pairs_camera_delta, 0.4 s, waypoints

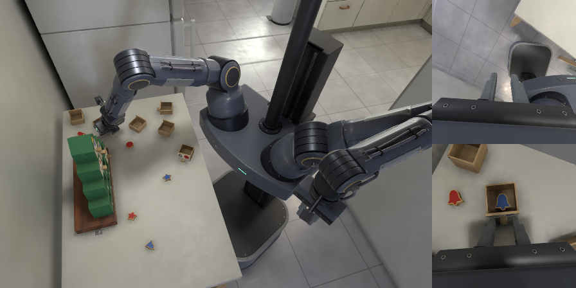R -463 -62 1255, -41 23 88, 70 -54 47, 30. L 239 190 777, -7 60 80, -68 -61 41, 25. Base. Camera 1012, 7 -60 -80

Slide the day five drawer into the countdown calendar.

R: position x=-1 y=+2 z=+2 rotation rx=+0.0 ry=+0.0 rz=+0.0 grip=-23 | L: position x=+0 y=+0 z=+0 | base forward=+0 left=+0 turn_left=+0.0
